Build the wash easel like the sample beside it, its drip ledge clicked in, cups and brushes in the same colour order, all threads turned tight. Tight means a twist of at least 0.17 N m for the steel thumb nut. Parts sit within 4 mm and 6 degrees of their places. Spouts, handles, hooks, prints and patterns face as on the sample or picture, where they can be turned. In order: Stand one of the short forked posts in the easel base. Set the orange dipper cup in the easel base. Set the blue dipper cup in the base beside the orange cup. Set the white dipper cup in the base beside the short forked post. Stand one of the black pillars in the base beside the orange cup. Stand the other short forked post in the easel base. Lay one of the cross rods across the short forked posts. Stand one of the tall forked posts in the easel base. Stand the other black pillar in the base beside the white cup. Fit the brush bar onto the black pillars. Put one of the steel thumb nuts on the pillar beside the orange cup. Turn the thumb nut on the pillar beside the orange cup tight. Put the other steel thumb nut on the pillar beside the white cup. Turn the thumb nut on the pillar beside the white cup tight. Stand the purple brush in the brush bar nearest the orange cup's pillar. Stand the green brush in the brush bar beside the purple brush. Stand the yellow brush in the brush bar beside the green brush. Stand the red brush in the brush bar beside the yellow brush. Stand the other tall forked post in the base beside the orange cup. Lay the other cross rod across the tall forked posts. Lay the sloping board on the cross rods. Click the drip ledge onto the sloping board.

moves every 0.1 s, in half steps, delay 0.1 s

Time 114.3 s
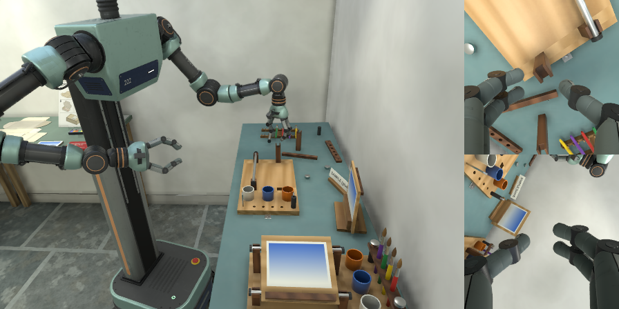C529 R446618463590519538496415552025t500478646i512521647m488521647e326570419 L541656563500600499424500565039t500528645i512472647m488473647e466609588

L499498498502428499500
L500508500500440500500
L498514501500458500500
L497514503500478500500
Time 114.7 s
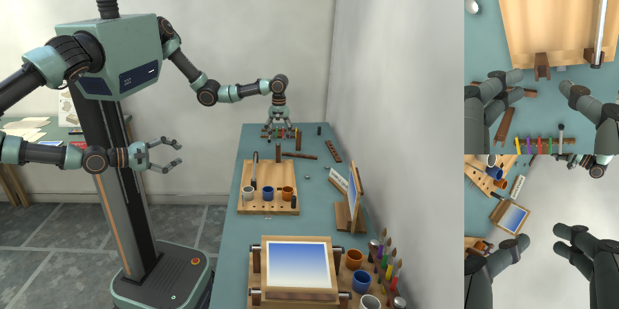C529 R446618463590519538496415552025t500478646i512521647m488521647e326570419 L541655563500600500403500525039t500528645i512472647m488473647e466609587

L498504501
hold
L498498501500500500500
L498500501
L499514503
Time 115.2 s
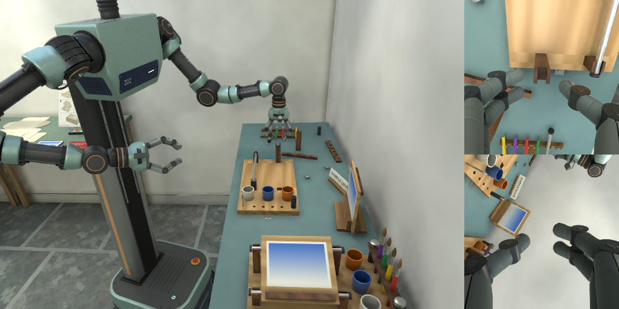C529 R446618463590519538496415552025t500478646i512521647m488521647e326570419 L541658563500600500401500511039t500528645i512472647m488473647e466609587

L502528506
L500538506
L500538504
L498538501
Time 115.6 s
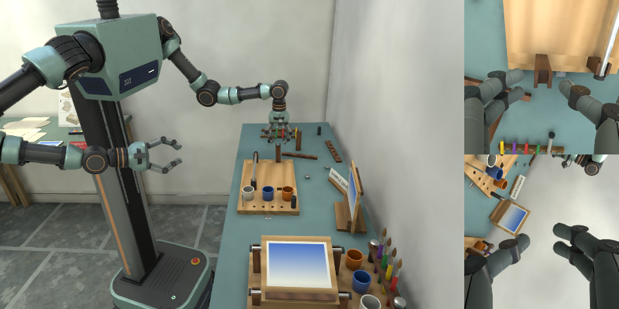C529 R446618463590519538496415552025t500478646i512521647m488521647e326570419 L542663564499600500401499511039t500528645i512472647m488473647e466609587

L498534501
L498522501
hold
hold
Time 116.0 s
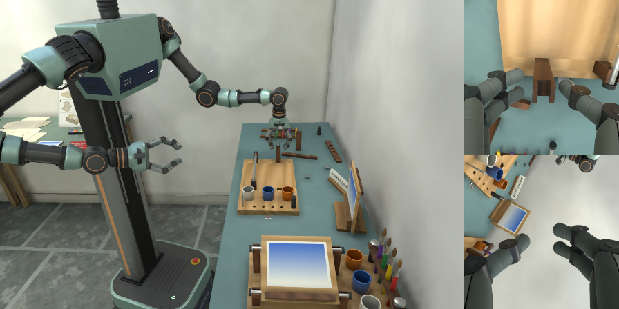C529 R446618463590519538496415552025t500478646i512521647m488521647e326570419 L542669564499600500401499511039t500528645i512472647m488473647e465609586

hold
Lt500495500i500505500m500505500
hold
Lt500495500i500505500m500505500
Lt500495500i500505500m500505500
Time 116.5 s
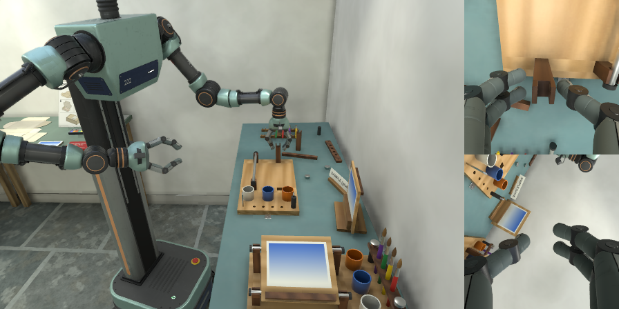C529 R446618463590519538496415552025t500478646i512521647m488521647e326570419 L541670564500600500401500511032t500525645i512476647m488476647e465609586

Lt500495500i500505500m500505500
Lt500495500i500505500m500505500
Lt500501500i500505500m500505500
Lt500501500i500505500m500505500
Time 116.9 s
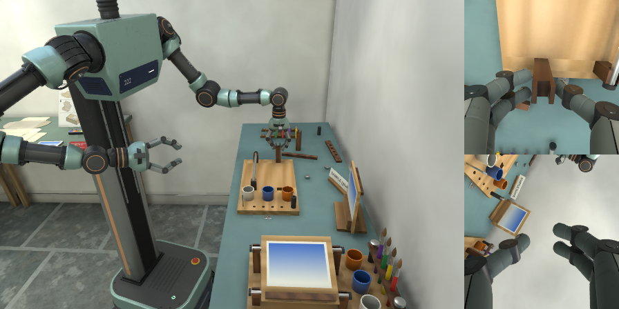C529 R446618463590519538496415552025t500478646i512521647m488521647e326570419 L541670564499600500401499511022t500520646i512481647m488481647e465609586

Lt500498500i500501500m500501500
Lt500487496i500506498m500507497
Lt500477490i500514494m500514494
Lt500471486i500520491m500520491
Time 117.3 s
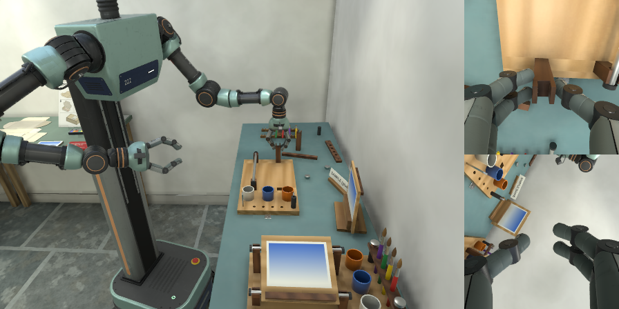C529 R446618463590519538496415552025t500478646i512521647m488521647e326570419 L541670564499600500401499511019t500519646i512484647m488484647e465609586

Lt500473486m500521491
Li500520491
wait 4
L499496503
hold
hold
L502500499
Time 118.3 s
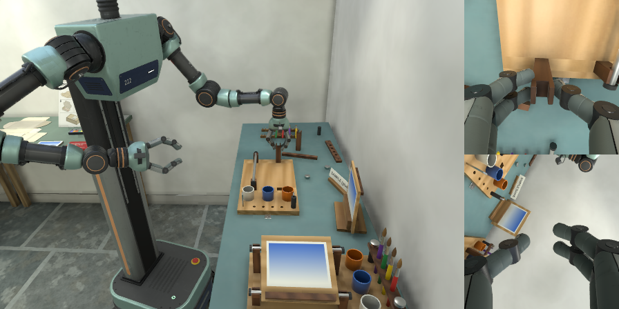C529 R446618463590519538496415552025t500478646i512521647m488521647e326570419 L542670564500600500401500511017t500518645i512484646m488484647e465610586

L506502498
hold
L502502499
hold
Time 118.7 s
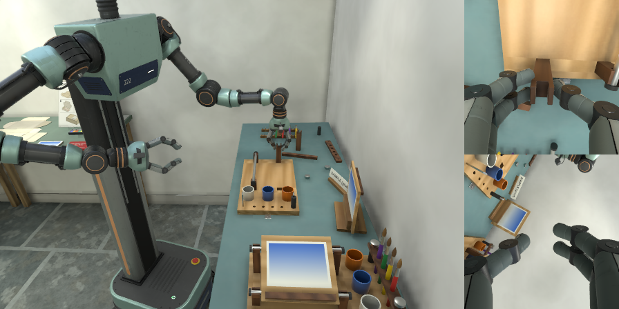C529 R446618463590519538496415552025t500478646i512521647m488521647e326570419 L542670564500600500401500511017t500518645i512484646m488484647e466609585

hold
L499500503t500480491i500516493m500517493
L497496503t500493498i500506498m500506498
Lt500501500i500499500m500499500
L497494503t500502500i500498500m500498500
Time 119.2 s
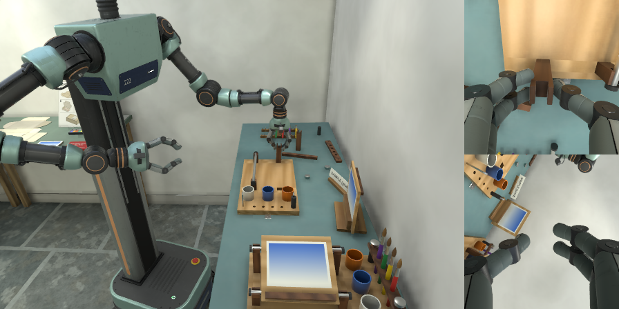C529 R446618463590519538496415552025t500478646i512521647m488521647e326570419 L542670563499600500401499512017t500518645i512484646m488483647e466609585

L499476503t500503500i500497500m500497500
L498458501t500504500i500497500m500497500
L498444501t500506500i500494500m500494500
L496446501t500504500
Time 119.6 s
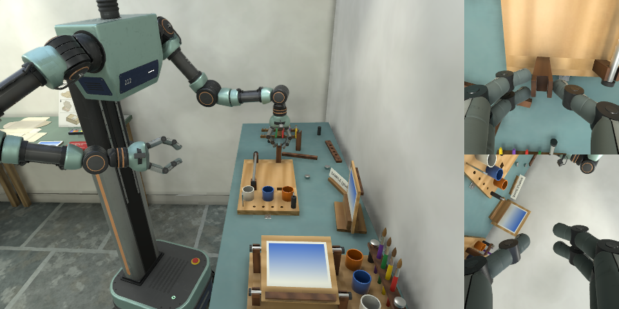C529 R446618463590519538496415552025t500478646i512521647m488521647e326570419 L542666564500600500401500511025t500522645i512480647m488480647e466609586

L499464503
L498486501
hold
hold
